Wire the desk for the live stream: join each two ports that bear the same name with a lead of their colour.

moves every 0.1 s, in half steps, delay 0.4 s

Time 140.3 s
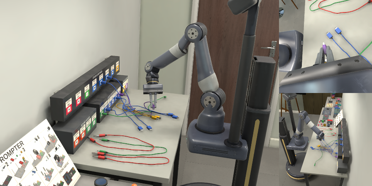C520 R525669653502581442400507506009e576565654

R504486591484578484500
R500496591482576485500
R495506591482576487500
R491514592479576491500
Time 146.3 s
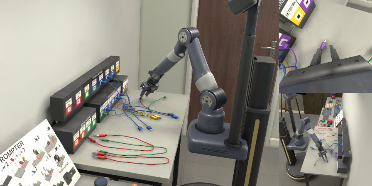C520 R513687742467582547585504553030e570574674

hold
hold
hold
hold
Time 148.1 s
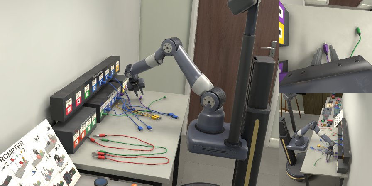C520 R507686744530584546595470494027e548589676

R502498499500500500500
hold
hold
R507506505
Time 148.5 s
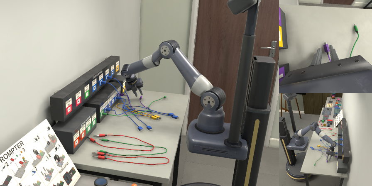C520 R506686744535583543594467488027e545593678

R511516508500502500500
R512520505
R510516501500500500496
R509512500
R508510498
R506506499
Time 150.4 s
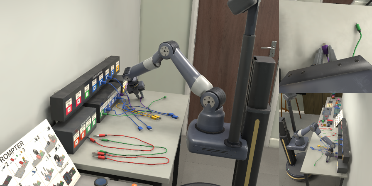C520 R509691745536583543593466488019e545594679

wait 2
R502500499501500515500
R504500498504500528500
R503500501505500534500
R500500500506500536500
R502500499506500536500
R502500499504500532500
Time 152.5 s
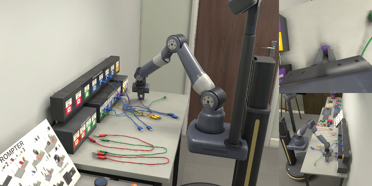C520 R509693745505588547599501487017e555584677

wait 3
R501490502
R498474505
R496448509500494500500
R493430513500486500500
R493426517500466500500
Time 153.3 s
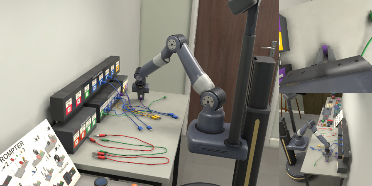C520 R509693745506588547599500487016e554585677

R493426520500448500500
R494436522500442500500
R493446524500442500500
R491458530500444500500
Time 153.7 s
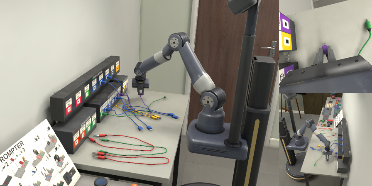C520 R508683747503588547600500492016e558581675

R490466535500446500500
R489484542500446500500
R489502547500446500500
R490520544500446500500
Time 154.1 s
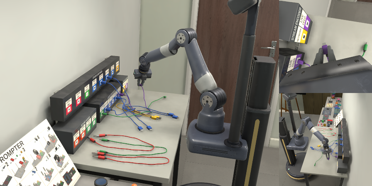C520 R506669751484588545595500533016e567575674

R489532542500442500500
R487540543500440500500
R485544547501438502500
R476546547501448502500
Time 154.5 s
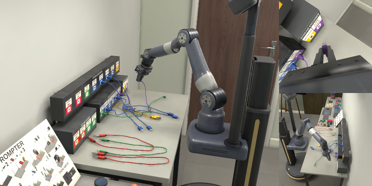C520 R504665760468588535574500567016e570577680

R469544544503466501500
R464538534502482499500
R466524521
R472514511
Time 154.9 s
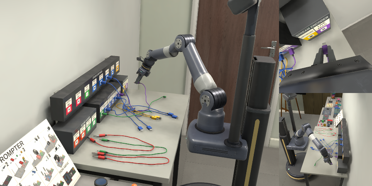C520 R501674770456588518538500592016e568588694

R482506505
hold
R499498498
hold
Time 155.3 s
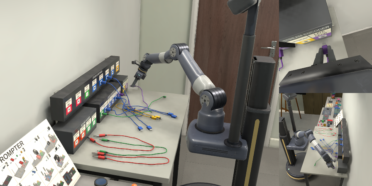C520 R493682778454588511523500597016e562602704

hold
hold
hold
hold
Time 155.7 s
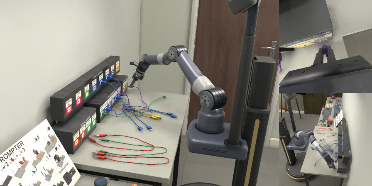C520 R490683779454588511523500597016e561605704

R498498501503500505500
R495496503503500510500
R492496502
R491498500
R487500501
R483498502
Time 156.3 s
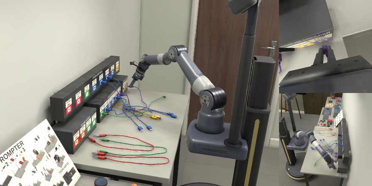C520 R490683779452587512523499597016e561605704

R480498504501500502500
R480498504503500505500
R480498504
R473498508504502507500
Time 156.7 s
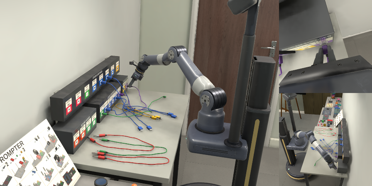C520 R487683779450586512523500597016e560606705

R473498508
hold
hold
R489498504502500504500
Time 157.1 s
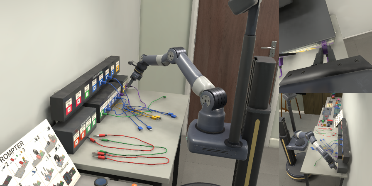C520 R486683780450586512523500597016e559608705

R502498499501500502500
R504498498
R504498498
hold
hold
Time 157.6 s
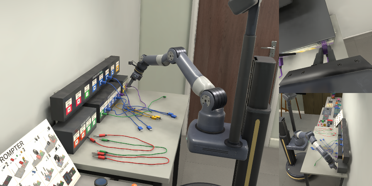C520 R486683780450586512523500597016e559608705

hold
hold
R504496498500500500512
hold
hold
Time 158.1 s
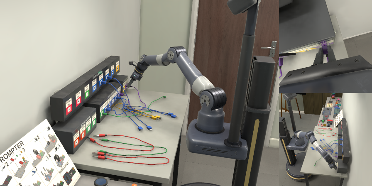C520 R486683780449585512523500597016e560606705

hold
hold
R504486498
R509468495500500500509
R517442493500502500500
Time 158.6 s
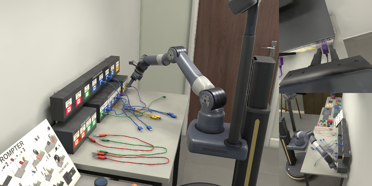C520 R486683780449585512523500597028e560606705

R523418492500506500500
R530404488500518500500
R533398482501530497500
R537400471501542497500
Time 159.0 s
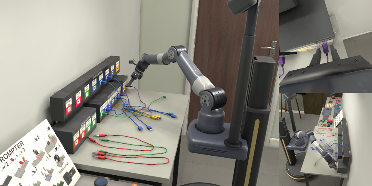C520 R487680779449585512523500597037e561605704

R541406462499554498500
R545420453499564498500
R544432444499570498500
R545446437500570500500
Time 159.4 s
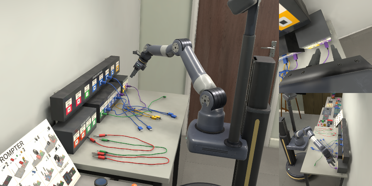C520 R493660777451585519535500594037e566591696

R546456429500568500500
R545470423499568498500
R545480416499570498500
R548488408497574499500
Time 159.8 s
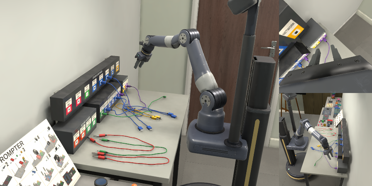C520 R501644769463586535568500573037e572575679

R548496405497576499500
R546502402497580499500
R546506397497582499500
R548508392497582499500
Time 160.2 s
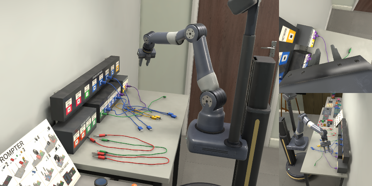C520 R513636751488586550597500523037e578567664

R550512391498582501500
R549520393498582501500
R546530397498582501500
R544544401496582502500
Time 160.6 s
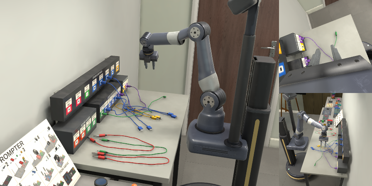C520 R523636730517587546594500465037e580564655

R545558407496582502500
R543572417496582502500
R538584427496580502500
R531594444498570501500
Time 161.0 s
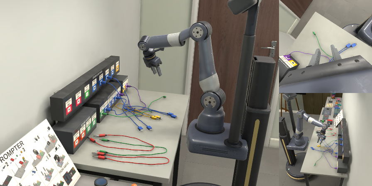C520 R534640707539587529557502418037e581563651

R527598458498558501500
R523598471498542501500
R520594482501528502500
R515580490501514502500
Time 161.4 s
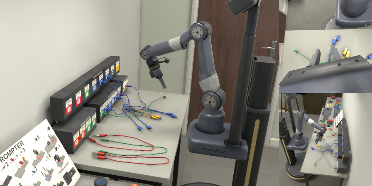C520 R543655689547588500499501400037e580563652

R511560494500506500500
R505540497
R504524498
R502512499
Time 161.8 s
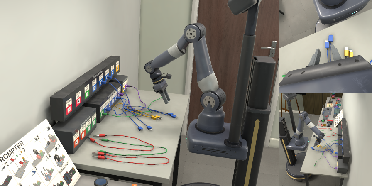C520 R549677683544589485466500406037e574567658

hold
hold
hold
hold
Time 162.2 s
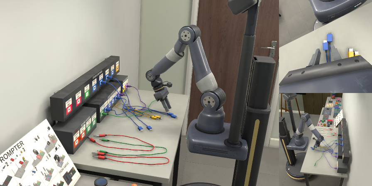C520 R550687682544588483464500407037e569570661

R497502506499502503471
R492506511499504503500
R492512514
R492516511
R495516507
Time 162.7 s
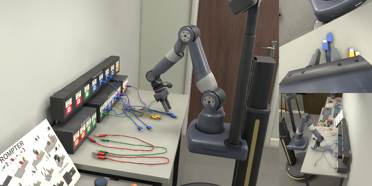C520 R550687682543589483464500407037e568570662

R499516503
R502514499
R502508499500500500533
R500504500
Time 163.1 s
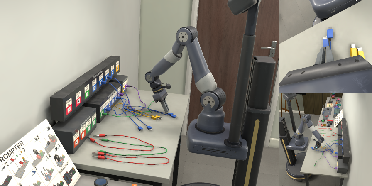C520 R548690684542589482462499407007e566572664

hold
hold
hold
hold
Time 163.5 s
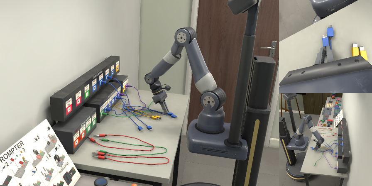C520 R548692684542589482462500407010e564573665

hold
hold
R502502499500500500490
R505502497
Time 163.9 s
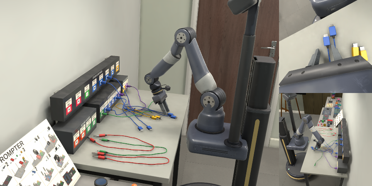C520 R548693684542589482462499407039e564573666

R510502492
R517500489
R524500485
R522500486
R517500489
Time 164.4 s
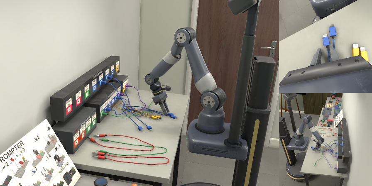C520 R548693684542589482462499407029e564573666

R508500493
hold
R502500499
R502500499500500500470
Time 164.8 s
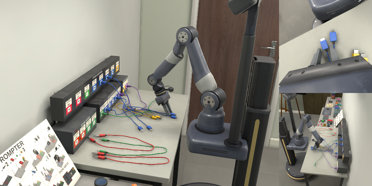C520 R552693681542589482462499407029e566572664

hold
hold
hold
hold
hold
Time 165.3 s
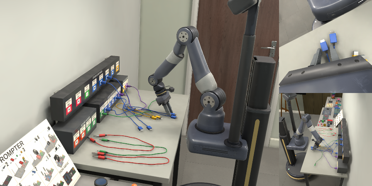C520 R553693681542589482462499407029e567571664

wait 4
R501502502
hold
hold
R500488500
R501470502
R503440501500498500500
R504416500500494500500
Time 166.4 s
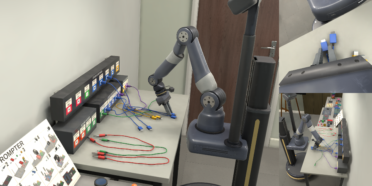C520 R553693681543589482462499408019e567571664

R505400497500482500500
R504392498499468498500
R500390500499450498500
R496388502499436498500
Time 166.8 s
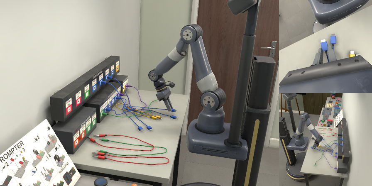C520 R553684681542589483463499407019e571568661

R487390505499428498500
R474394510499422498500
R456404515499418498500
R439414518499416498500
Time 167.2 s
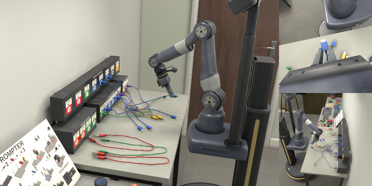C520 R553660681545589496492500400019e586562649

R421434523502418499500
R410450527500418500500
R402470529500418500500
R398484531500418500500
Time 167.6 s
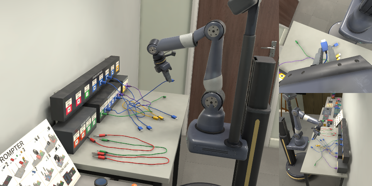C520 R548640682542589519542500409019e597560641

R394498531500418500500
R392508532500418500500
R396516530498418501500
R397524529499416503500
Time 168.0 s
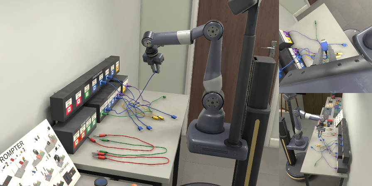C520 R526629688520588542591499457019e595560641

R402536529499418503500
R405548527499418503500
R419562524499422503500
R434576520498422501500
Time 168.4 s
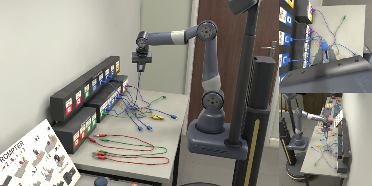C520 R503630694493588546598499518019e587561643

R455588513498428501500
R473596508499436503500
R485604506499448503500
R491606505498460501500
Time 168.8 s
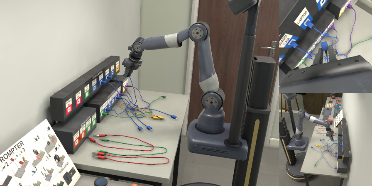C520 R484642699467588534570499571019e579563648

R492604502498472501500
R490592503498484501500
R486568503
R484546504
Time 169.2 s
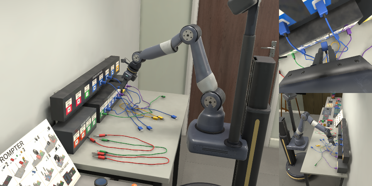C520 R477663700455588516532499595019e569568656

R486524503
R488510502
R494502501
hold
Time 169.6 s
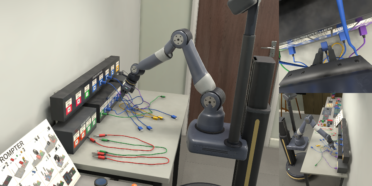C520 R474681701454588510522500597019e559575663

hold
hold
hold
hold
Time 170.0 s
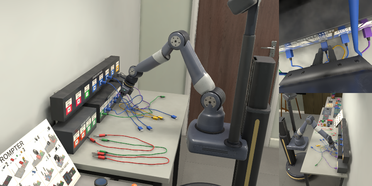C520 R472683702454588511523500597019e556577664

hold
hold
hold
hold
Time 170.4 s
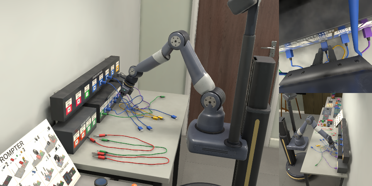C520 R472683702454588510522500597019e556577664

hold
R506498499
R508498498
R508500498501500502500
